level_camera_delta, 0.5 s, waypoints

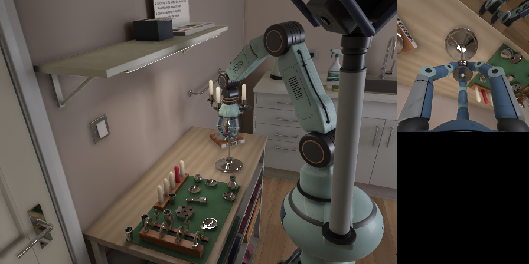R 120 592 1208, 0 100 -3, -39 -3 -92, 21, tips 0 -19 146, 15 9 146, -17 10 146. Base. Camera 775, -2 43 90, 100 4 0

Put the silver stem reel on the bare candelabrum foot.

R501511502499501500485t500501500i497499499m503499499 B500500500
